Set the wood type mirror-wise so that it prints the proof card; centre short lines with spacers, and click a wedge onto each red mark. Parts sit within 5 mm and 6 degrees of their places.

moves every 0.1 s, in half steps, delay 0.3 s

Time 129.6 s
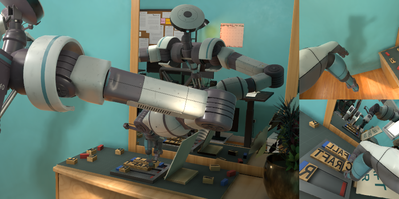C510 R511645658503600504543495590023t521527653i522587654m508556579e557560536 L353544722501600500475500403119t522514652i530370654m506370654e259551652

R500524503501502498500
R500526503
R499522502
R499516502
R497512500
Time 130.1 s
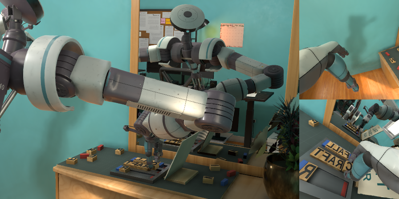C510 R511648658503600505544494590024t521527653i522587654m508556579e556561536 L353544721501600500475500403119t522514652i530370654m506370654e259551652

R496506502
R495502503
R496502502
hold
hold
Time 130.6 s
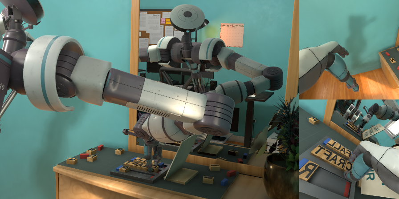C510 R510652659503600505544494590024t521527653i522587654m508556579e556563538 L353544721501600500475500403119t522514652i530370654m506370654e259551652

Rt501508499i501491499
Rt500499500i500499500
Ri500500499
Rt500499500i500500499
Rt500499500i500501500
Rt500498500
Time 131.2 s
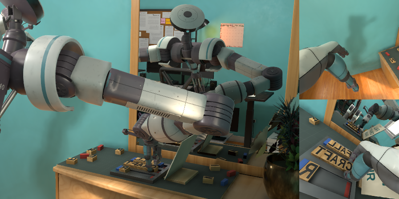C510 R510652659503600505544494590025t521527653i522588655m508556579e556564538 L353544721501600500475500403119t522514652i530370654m506370654e259551652

Rt500497500i500501500
Rt500496500i500501500
hold
R500500500
hold
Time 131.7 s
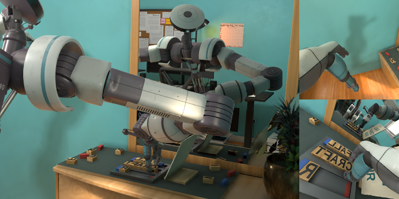C510 R510652659503600504544495590027t521526653i522590654m508556579e556564538 L353544721501600500475500403119t522514652i530370654m506370654e259551652

hold
R500490500
R500474500
R500470500t501500500m500499505
R500484500t501501500m500498509
Ri500501500m500498509
Rm500500507
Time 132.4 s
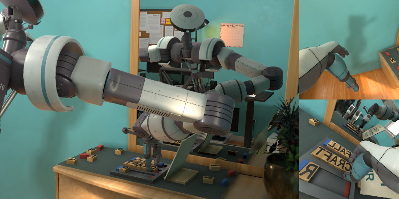C510 R510649659503600505544494590030t521523653i522591654m508556579e556563537 L353544721500600500475500403119t522514652i530370654m506370654e259551652

Rm500501505
R500486500t500496501i499504500e503486502
R500462500t500493501i499507500m500500502
R507434501500502503500
R520414501m500500501
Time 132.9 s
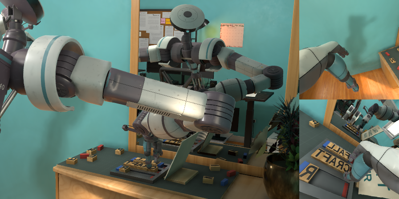C510 R510647659503600505544494590029t521523653i522592654m508554590e556562537 L353544721500600500475500403119t522514652i530370654m506370654e259551652

R540408504502500507500
R562416506503500512500
R582428506503502515500
R593436508503502518500
R598444509503502518500
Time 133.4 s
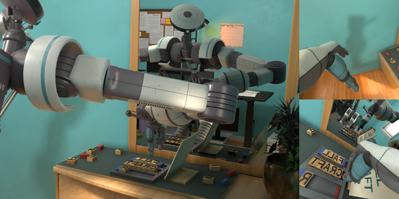C510 R514629659501600506545495589039t521517654i521599654m508554593e558553533 L353544721501600500475500403119t522514652i530370654m506370654e259551652

R599446510505502517500
R599448510506504518500
R602452510505508519500
R604464511507514521500
R608480512510522523500
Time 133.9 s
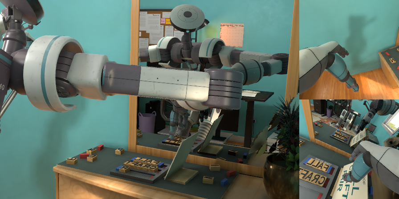C510 R538612662486599509546499589040t521517654i521599654m508554593e558540521 L353544721501600500475500403119t522514652i530370654m506370654e259551652

R606508515513532526500
R596538518514546527500
R576562517515554522500
R553576514516554518500
R533582513517552514500
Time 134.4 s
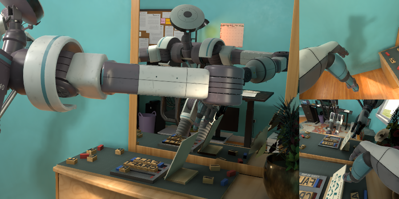C510 R566605665467592520560504580040t521517654i521599654m508554593e558538519 L353544721501600500475500403119t522514652i530370654m506370654e259551652

R526580513517548511500
R520578513517546508500
R517580514515546507500
R514588514516546505500
R514594514518546504500
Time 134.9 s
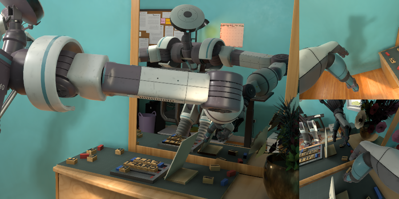C510 R581623670468581549589508544040t521517654i521599654m508554593e558544522 L353544721501600500475500403119t522514652i530370654m506370654e259551652

R510584510513532503500
R502564507507516501500
R498536503
R496512499501504498500
R497498500
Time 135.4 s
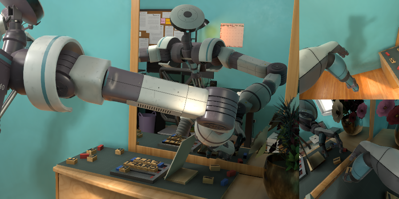C510 R586643674486572568599510510040t521517654i521599654m508554593e557559530 L353544721500600500475500403119t522514652i530370654m506370654e259551652

hold
hold
hold
R494508501t500505500i500496500
R489516501499498502500t500507500i501495500e499502507
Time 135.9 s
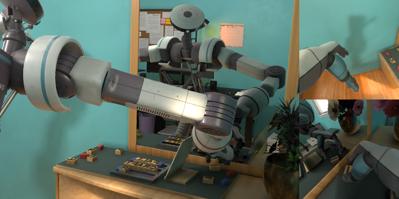C510 R587649674489571570599510505040t521517654i521599654m508554593e556562531 L353544721501600500475500403119t522514652i530370654m506370654e259551652

R492522501i501495500e499502507
R499522502t500505499i501495500
R500524500t500504499i500496500
R501516498t500504500i500496500
Ri500496500
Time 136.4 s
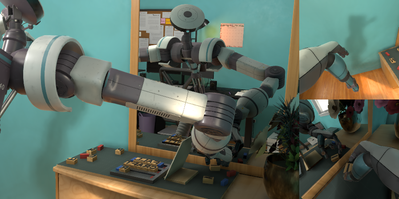C510 R585652675488571570599510506033t521521654i522595655m508554593e556563532 L353544721500600500475500403119t522514652i530370654m506370654e259551652

R498504499t500503500i500496500
R499502502t500502500i500498500
R499498502t501509498i501492498m500500497
R499478502t501515497i502485497m500499496
R500452500t501517496i502484496
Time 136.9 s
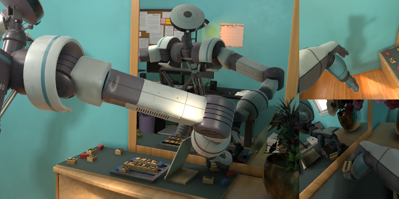C510 R585656675488571569599510506025t521526653i522590655m508554593e555565533 L353544721501600500475500403119t522514652i530370654m506370654e259551652

R501424498t501517497i502483497m500500496
R501404498m500500496
R496394502m500500496
R492396504m500500496
R480400509498500499500
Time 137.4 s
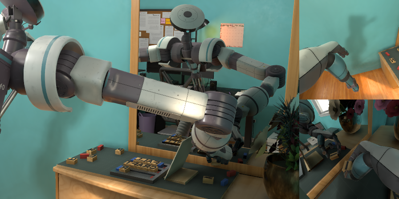C510 R585647675489571569599510506022t521529653i522589654m509554588e556560531 L353544722500600500475500403119t522514652i530370654m506370654e259551652

R462408519m500500496
R439428528497498500500
R421450535494498501500m500501497e502506527
R409472540
R405486542497500500500
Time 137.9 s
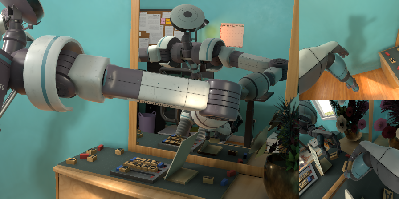C510 R580619677489571569599509505022t521529653i522589655m509554582e558550526 L353544721500600500475500403119t522514652i530370654m506370654e259551652

R403510538497498500500m500501499
R409526535
R414548528
R420564523e486548543
R431576516503498500500
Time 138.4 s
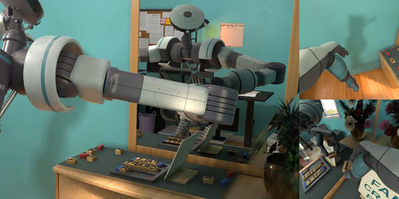C510 R559612686489574567599510506023t521529653i522589655m509555579e557556537 L353544721500600500475500403119t522514652i530370654m506370654e259551652

R439582513506498499500
R443590508504500501500
R450590509504500501500e479554524
R464594507e479548519
R478592503503500500500e480546515
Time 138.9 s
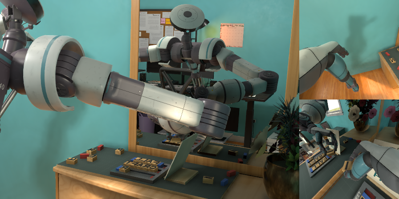C510 R536630692488573567599509508023t521529653i522589655m509556579e553571547 L353544721500600500475500403119t522514652i530370654m506370654e259551652

R490572500502500501500
R497544500
R500518500
hold
R500500500
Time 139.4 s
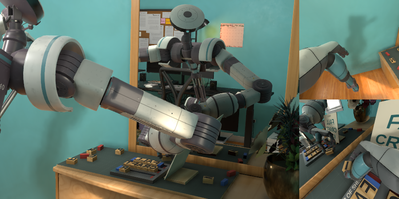C510 R527654694487571569599510508023t521529653i522589655m509556579e548584552 L353544722500600500475500403119t522514652i530370654m506370654e259551652

hold
Rt501512497i502487497
R500502500t500504499i500496499
Rt500499500i500501500
hold
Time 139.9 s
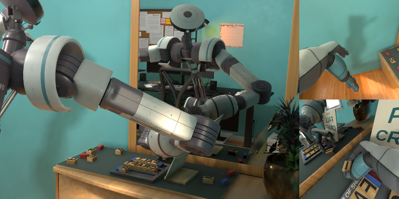C510 R527656694487571569599510508023t521529653i522589655m509556579e547585552 L353544721501600500475500403119t522514652i530370654m506370654e259551652

Ri500501500
Rt500499500i500501500
R500500500t500497500i499503500
R500498500t500492500i499507500m500499504
R500494500t500490500i499509500m500500507
R500480503494500498500t500493500i500506500m500500507
R501464506482498496500i500502500m500500508
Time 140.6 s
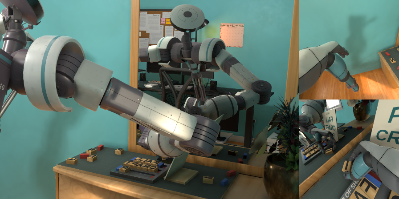C510 R527656694487571569599510508028t521526653i522592655m509556579e547585552 L353544721501600500475500403119t522514652i530370654m506370654e259551652

R501462511459498490500m500499506
R498472516437496486500m500499505e489482591
R493482522426496484500m500500503e474486620
R493490522424498486500m500500502e461492630
R492494519436498487500
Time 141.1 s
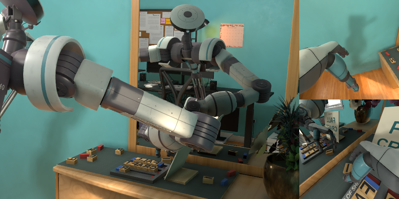C510 R527650694490581558599508507040t521517653i521599655m509555590e548582557 L353544721500600500475500403119t522514652i530370654m506370654e259551652

R494498513452498490500
R498498506474500494500
hold
hold
hold
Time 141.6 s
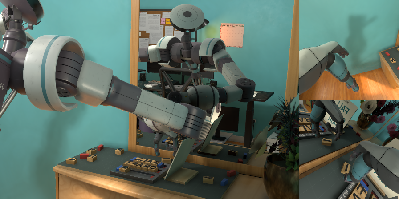C510 R526649697498600506600501508040t521516653i521599655m509554593e539580585 L353544722500600500475500403119t522514652i530370654m506370654e259551652

hold
hold
R499502502
hold
R502502501
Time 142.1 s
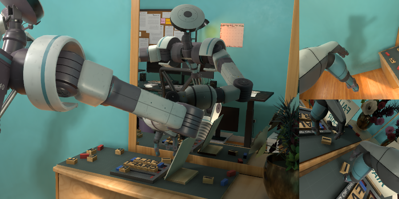C510 R526648697500600499600500508040t521516653i521599655m509554593e538580587 L353544721500600500475500403119t522514652i530370654m506370654e259551652

hold
hold
hold
R500516500500498500500t500504500i500496500
R500530500498496499500t500505500i500495500
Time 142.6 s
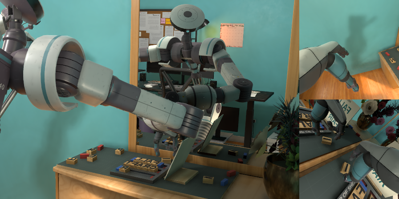C510 R526649697500600499600500508040t521516653i521599655m509554593e538580587 L353544721501600500475500403119t522514652i530370654m506370654e259551652

R500530500t500505500i500495500
R499516502t500504500i501495500
R500508500t500504500i501495500
Rt500504500i501495500
Rt500504500i500495500
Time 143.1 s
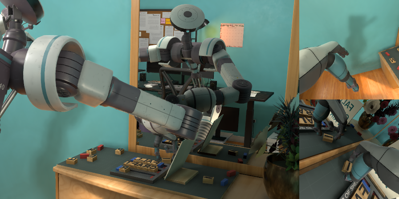C510 R526653697500600498600500509034t521521653i521595655m509554593e537582587 L353544721500600500475500403119t522514652i530370654m506370654e259551652

R500500500t500504500i500495500
R500502500t500504500i500495500
R500500500t501505499i501494499m500500499
R500482500t501512498i502488498m500500496
R498460496500498500500t501517496i502483496e514478496
R485444483502488501500m500500496
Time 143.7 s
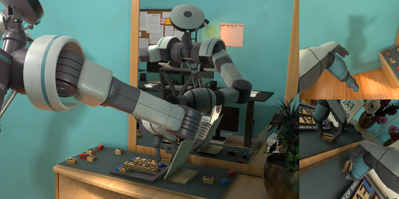C510 R526654697500600499600500509025t521526654i522588655m509554593e537583587 L353544721501600500475500403119t522514652i530370654m506370654e259551652

R467442464500476500500t501519496i502482496m500500496
R452456444500464500500m500500496
R441480433500458500500m500500496
R436496426499454502500e534476432
R435500428499452502500t502518496m500500496e531472432
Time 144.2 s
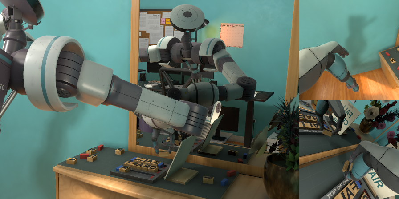C510 R521643692501600499598499522023t521527653i522587655m509554587e542578583 L353544722501600500475500403119t522514652i530370654m506370654e259551652

R435502428499452502500e527476434
R434504425499454502500m500500496e524478435
R434504425499454502500e521476438
R436500426499452502500m500501498
R436504426498452503500
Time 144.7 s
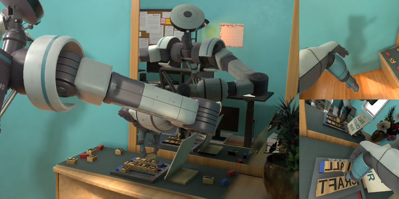C510 R506641675502600500582498558023t521527653i522587655m509554581e550571565 L353544721501600500475500403119t522514652i530370654m506370654e259551652

R440506431499456504500
R456518452500470503500
R479528475499484502500
R492522491499492502500
R498508499
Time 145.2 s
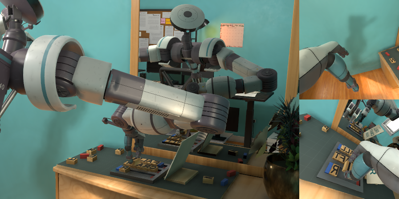C510 R488642654502600500548499588023t521527653i522587655m509555579e555566549 L353544721501600500475500403119t522514652i530370654m506370654e259551652

hold
hold
R500500500
hold
R499508502499502502500
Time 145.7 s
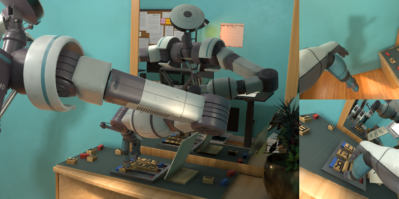C510 R486645652501600500543499590023t521527653i522587655m509555579e555566547 L353544721500600500475500403119t522514652i530370654m506370654e259551652

R500518503499504502500
R500524503500504500500
R499524502
R499518502
R499514502e499502507
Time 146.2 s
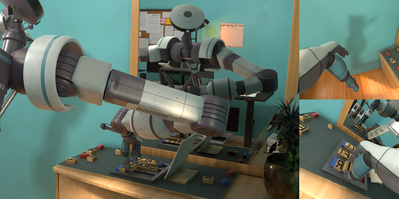C510 R486648652500600499545500589023t521527653i522587655m509555579e554567547 L353544721500600500475500403119t522514652i530370654m506370654e259551652

R497510500
R496506502
R496502502
R496502502
hold
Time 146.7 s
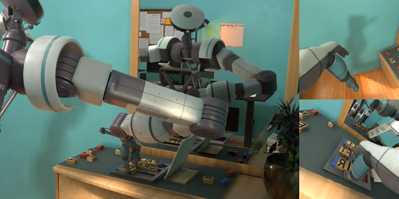C510 R485652652501600500545500589023t521527653i522587655m509555579e554569549 L353544721500600500475500403119t522514652i530370654m506370654e259551652

hold
Rt502514498i502486497
R500504500t501505499i501495499
Rt500499500i500501500
hold
Ri500501500
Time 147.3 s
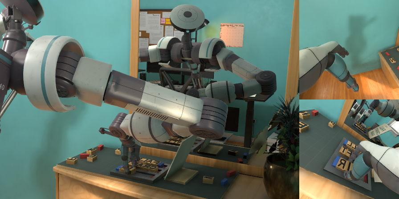C510 R485652653501600500545500589024t521527653i522587655m509555579e553570549 L353544721501600500475500403119t522514652i530370654m506370654e259551652

Rt500499500i500501500
R500504500t500498500i499504500
Rt500497500i499505500
Rt500497500
Ri499504500
Rt501497500
hold
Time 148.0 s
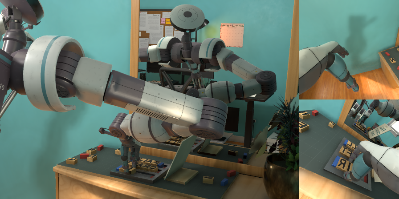C510 R485652653501600500545500589028t520524653i522590655m509555579e553570549 L353544721501600500475500403119t522514652i530370654m506370654e259551652

R500502500
Rt500499500
Rt500501500i500500501m500499514
R502500501t501507500i501495500m500499513
R502498501t501512499i501490499m500500506
R500484500t500501500i500501499m500500503
R500468500i499504500m500500503
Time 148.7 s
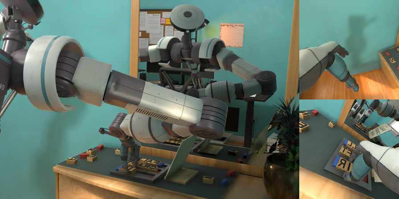C510 R485652652501600500545500589032t521521653i522592655m509554582e553570549 L353544721501600500475500403119t522514652i530370654m506370654e259551652

R500474500i499505500m500500503
Ri500502500
Rm500500501
Ri500499500
hold
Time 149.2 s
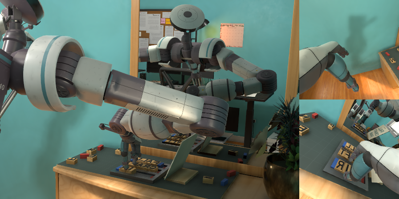C510 R485647653501600500545500589029t521524653i522593655m509554592e554568549 L353544721501600500475500403119t522514652i530370654m506370654e259551652

Re503486510
Re504476514
Re504474514
Re503474515
Re503476515
R500500500e503476515
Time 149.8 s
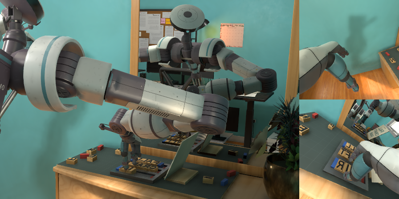C510 R485648653501600500545500589029t521524653i522592654m509554593e555565551 L353544721500600500475500403119t522514652i530370654m506370654e259551652

Re503476515
Re502474517
Re502474517
Re502474517
Re502476514
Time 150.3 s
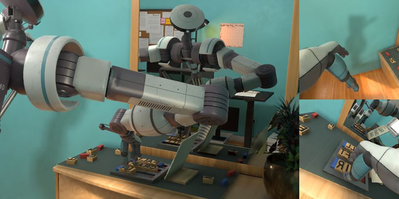C510 R485648653501600500545500589029t521524653i522592654m509554593e556559554 L353544721500600500475500403119t522514652i530370654m506370654e259551652

Re500474516
Re501472518
Re499474520
Re498476519
Re498472519
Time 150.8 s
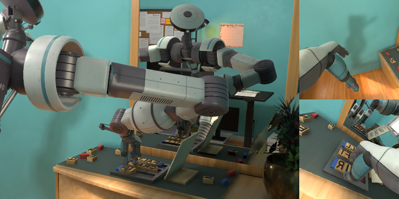C510 R485647653501600500545499589029t521524653i522592654m509554593e556552559 L353544721501600500475500403119t522514652i530370654m506370654e259551652

hold
hold
hold
hold
R504476498500498500500t500497500i500503500e503484490
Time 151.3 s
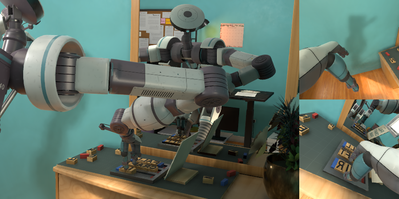C510 R485647653501600500545499589029t521524653i522592654m509554593e556545563 L353544721501600500475500403119t522514652i530370654m506370654e259551652

R512450494498494499500t500493500i500506500e509472469
R534430489498484496500i500506500e516466428
R558424482497474495500e516468393
R570420479497468495500e513470375
R576422479498464493500e505480371
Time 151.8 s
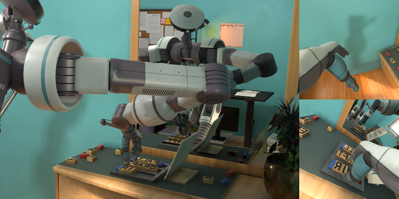C510 R487641652502600499542500591035t521520653i522596654m509554593e557542560 L353544722501600500475500403119t522514652i530370654m506370654e259551652

R577428480498460496500
R581434482498458499500
R579448484497458500500
R577458487498456503500
R576466489499456504500
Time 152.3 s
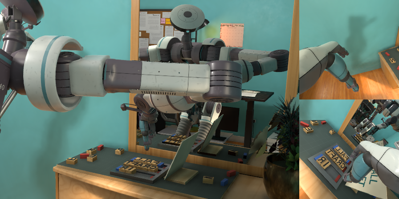C510 R507620646507600499510501600039t521517653i522599654m509554593e559536528 L353544721501600500475500403119t522514652i530370654m506370654e259551652

R574472490498458506500
R570476492495458506500
R571478495494456508500
R576480494494452508500
R582482494491446508500
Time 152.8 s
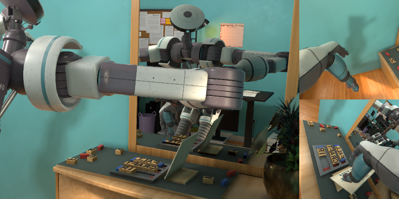C510 R527609643504600500470502595039t521517653i522599654m509554593e556539509 L353544721501600500475500403119t522514652i530370654m506370654e259551652

R589482494487440510500
R599482494484432510500
R603496495481430508500e514470621
R601520496481432505500e509470637
R581552498483442502500
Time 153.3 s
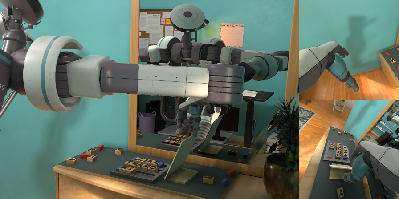C510 R549603640497600494428502569039t521517653i522599654m509554593e557536516 L353544721500600500475500403119t522514652i530370654m506370654e259551652

R552584495486460499500
R528604497490478497500
R514612496494488498500e495522557
R505614497e495526547
R502612501e493530541
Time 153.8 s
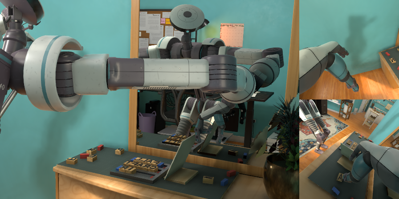C510 R570615639499598481403503526039t521517653i522599654m509554593e559533545 L353544722500600500475500403119t522514652i530370654m506370654e259551652

R500602500e494534536
R500578500500500497500e494526526
R500550497
R498518499
hold
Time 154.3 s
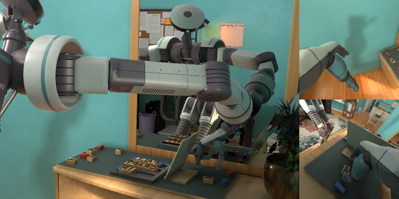C510 R571644639499598479403504522039t521517653i522599654m509554593e557540558 L353544722500600500475500403119t522514652i530370654m506370654e259551652

hold
hold
hold
R502518504500498500500t500503500i500498500
R501532506502496501500t500506500i500495500
R499530504
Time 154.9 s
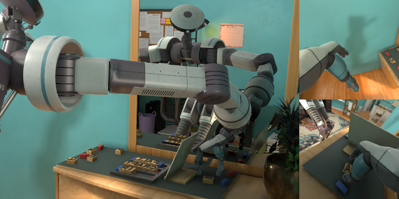C510 R571648639500598479403505522039t521517653i522599654m509554593e557543560 L353544721501600500475500403119t522514652i530370654m506370654e259551652

R502518501t500504500i500495500
Rt500503500i500496500
R498502499t500503500i500496500
R498502499t500503500i500496500
Rt500503500i500496500
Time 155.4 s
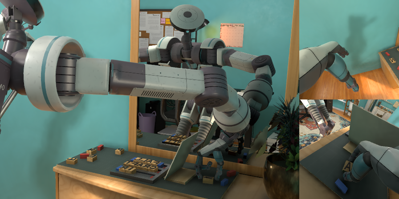C510 R571654640500598480402504521032t521522653i522594654m509554593e556546563 L353544722500600500475500403119t522514652i530370654m506370654e259551652

Rt500504500i500496500
R500498500t500501500i500498500
R500478500t501508499i501492499m500500497
R500450500t501514497i502485497m500499496e505474484
R500420500t501517497i502483496m500499496e509464476
